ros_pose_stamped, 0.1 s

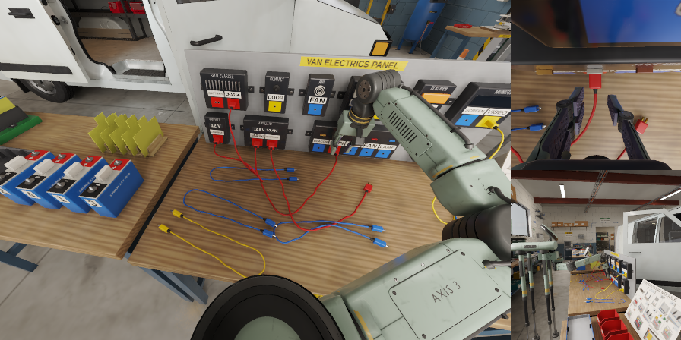R 792 -213 109, 25 0 -97, -2 -100 0, 36. Base. Head 8 46. Camera 236 12 531, 69 10 -72, 15 -99 0
pose: {position: {x: 0.7921, y: -0.2128, z: 0.1092}, orientation: {x: 0.992, y: -0.011, z: 0.128, w: 0.000}}
gripper: {position: 0.0363}
base: {forward: 0.0000, left: 0.0000, turn_left: 0.000}
head: {pan: 0.146, tilt: 0.802}

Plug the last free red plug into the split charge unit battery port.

pose: {position: {x: 0.7516, y: -0.2329, z: 0.1262}, orientation: {x: 0.989, y: -0.067, z: 0.128, w: 0.008}}
base: {forward: 0.0002, left: 0.0000, turn_left: 0.000}
